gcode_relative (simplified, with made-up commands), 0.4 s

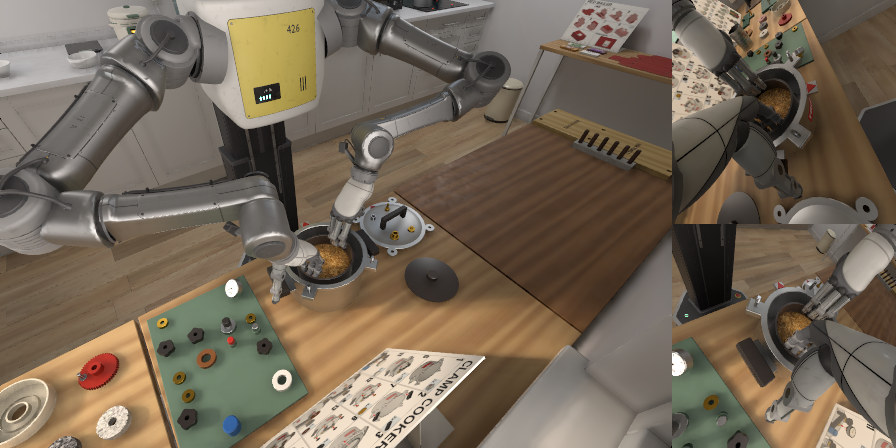R 470 -215 118, 7 -24 -97, -29 92 -25, 94, tips 10 -4 134, 25 108 135, 7 106 135, -11 106 131. L 406 2 116, -6 21 -97, -27 94 22, 95, tips 10 4 134, 25 -109 135, 7 -106 135, -11 -107 131. Base. Camera 839 -387 703, -55 44 -71, 61 79 2

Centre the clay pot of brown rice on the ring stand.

T1 G91 G1 X-0.3 Y-0.6 Z-9.3 A0.0 B0.0 C0.0 S79.6
T1 M100 (index) 0.0 -1.3 0.1
T1 M100 (middle) -0.9 0.6 0.6
T2 G91 G1 X-0.4 Y-0.3 Z-10.1 A-0.3 B0.0 C0.0 S80.0
T2 M100 (index) -0.2 1.3 -0.9
